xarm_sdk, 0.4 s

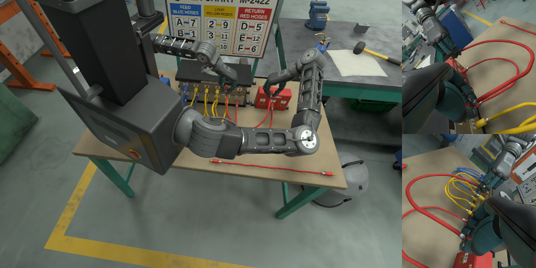R 521 -344 999, 5 4 -100, -32 95 3, 11, tips 16 31 126, 24 56 126, 6 57 126, -10 44 56. L 445 -147 999, 7 1 -100, -40 92 -2, 11, tips 14 -31 125, 23 -56 126, 6 -58 126, -10 -43 56. Base. Camera -253 -393 1652, 50 28 -82, 49 -87 0
right.set_servo_cartesian([520.6, -344.4, 999.3, 178.5, 3.7, -161.3])
right.set_gripper_position(97)
right.move_thumb(15.8, 30.7, 125.5)
right.move_index(23.8, 55.9, 125.8)
right.move_middle(5.8, 57.4, 126.0)
right.move_ring(-10.2, 43.5, 55.8)
left.set_servo_cartesian([445.3, -147.1, 999.2, -178.9, 3.8, -156.6])
left.set_gripper_position(97)
left.move_thumb(14.4, -30.9, 124.8)
left.move_index(23.4, -55.7, 125.5)
left.move_middle(6.0, -58.0, 126.0)
left.move_ring(-9.9, -42.8, 55.8)
base.move(0.0, 0.0, 0.0)

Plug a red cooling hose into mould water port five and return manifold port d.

right.set_servo_cartesian([521.5, -342.3, 979.5, 178.7, 4.1, -159.8])
right.set_gripper_position(0)
right.move_thumb(16.3, 48.9, 120.4)
right.move_index(22.0, 47.2, 122.7)
right.move_middle(5.4, 48.4, 122.0)
right.move_ring(-10.2, 43.1, 55.8)
left.set_servo_cartesian([447.6, -150.3, 988.3, -178.6, 4.3, -158.0])
left.set_gripper_position(0)
left.move_thumb(16.6, -48.5, 119.8)
left.move_index(22.0, -48.4, 122.8)
left.move_middle(5.5, -48.4, 121.9)
left.move_ring(-9.9, -42.4, 56.0)
base.move(-0.1, 0.0, 0.0)
